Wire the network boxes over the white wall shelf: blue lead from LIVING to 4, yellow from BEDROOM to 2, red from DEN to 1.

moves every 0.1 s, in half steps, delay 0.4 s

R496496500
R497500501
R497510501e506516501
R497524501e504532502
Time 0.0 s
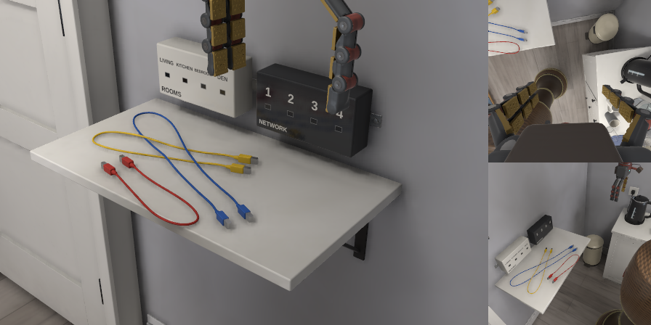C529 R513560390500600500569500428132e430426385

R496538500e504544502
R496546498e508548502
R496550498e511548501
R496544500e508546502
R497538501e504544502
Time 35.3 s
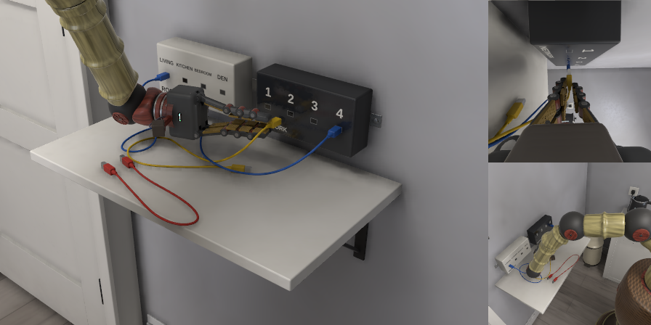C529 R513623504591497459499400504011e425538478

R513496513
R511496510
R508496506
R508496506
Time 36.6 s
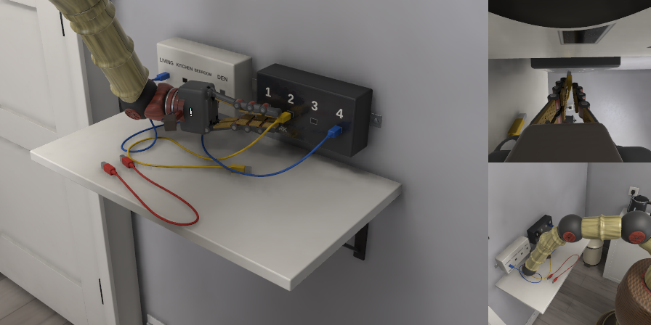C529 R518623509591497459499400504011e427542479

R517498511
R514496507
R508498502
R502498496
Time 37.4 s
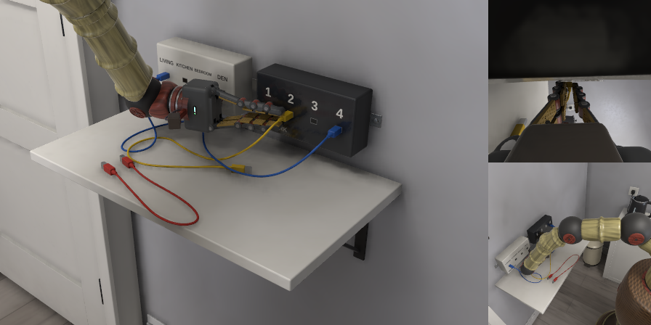C529 R519623511591497458499400503011e428545479

R496498491500500500512
hold
hold
hold
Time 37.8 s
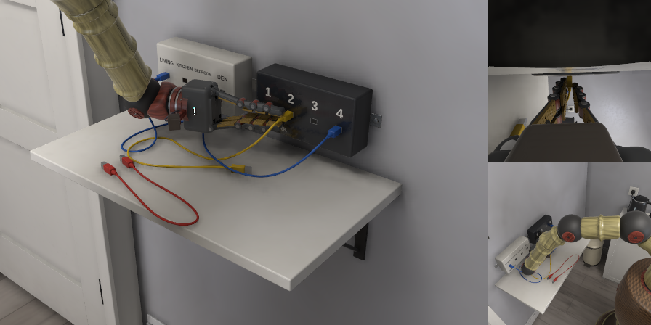C529 R519623511591498459499400503011e428542479

hold
hold
R496496500
R476496504
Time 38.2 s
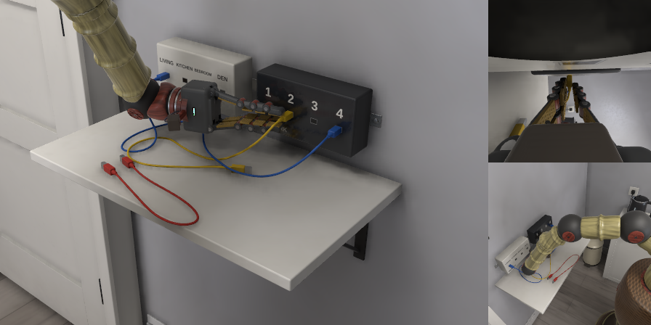C529 R519624510591497460498400503014e428542479

R453490505
R436468495502500501500
R433448478509500504500
R455450473527502509500
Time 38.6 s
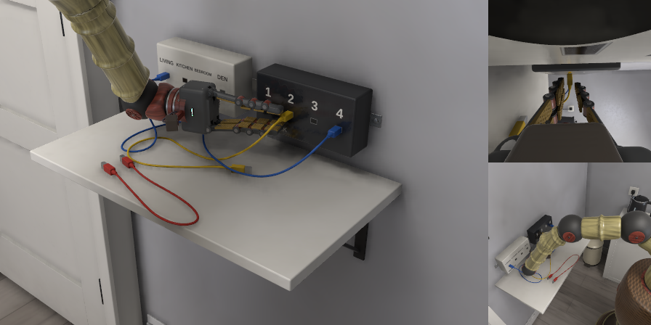C529 R518623510591498459499400503023e427542479

R480466477544504515500
R497478483554506518500
R501482485555508519500
R499486484553512520500
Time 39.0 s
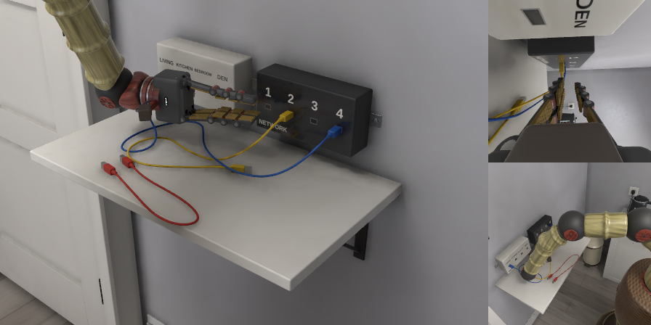C529 R505617509592501460501400498023e420533479

R498484486553514520500
R498484486553516520500
R501486485550518521500
R502490483549522522500
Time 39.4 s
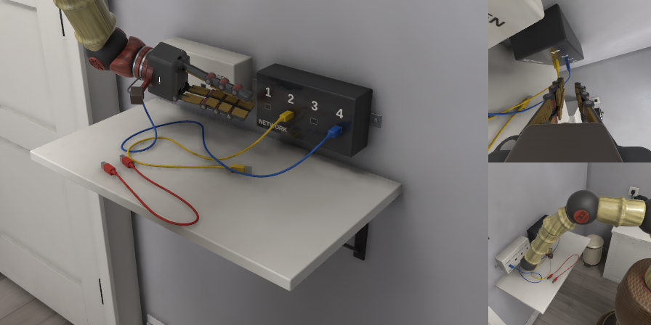C529 R504613506588527462511408462023e418515471

R501492485549524522500
R501494485546526523500
R501496485544528524500
R502502483542530523500
